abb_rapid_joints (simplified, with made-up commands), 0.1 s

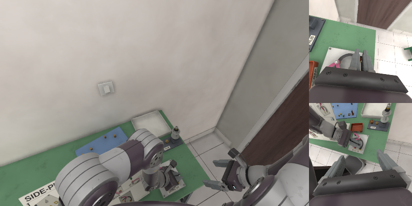R joints 53 8 31 135 65 43 14, 265 -234 256, 36 55 -75, 79 -61 -7, 94. L joints -42 32 68 86 160 51 -2, 313 -120 80, 32 -65 -69, -89 -45 1, 11. Torso joints 810. Base. Camera 22 -1 889, 72 1 -70, 1 -100 0
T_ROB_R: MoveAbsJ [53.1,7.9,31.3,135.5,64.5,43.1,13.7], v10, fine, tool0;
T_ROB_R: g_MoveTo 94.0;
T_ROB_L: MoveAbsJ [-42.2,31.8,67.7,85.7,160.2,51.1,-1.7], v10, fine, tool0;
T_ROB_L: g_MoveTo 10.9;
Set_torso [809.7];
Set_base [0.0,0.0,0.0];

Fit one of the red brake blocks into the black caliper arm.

T_ROB_R: MoveAbsJ [53.2,8.0,31.2,135.5,64.4,43.2,13.8], v10, fine, tool0;
T_ROB_L: MoveAbsJ [-43.0,31.9,67.7,85.6,161.1,50.7,-1.8], v40, fine, tool0;
T_ROB_L: g_MoveTo 0.1;
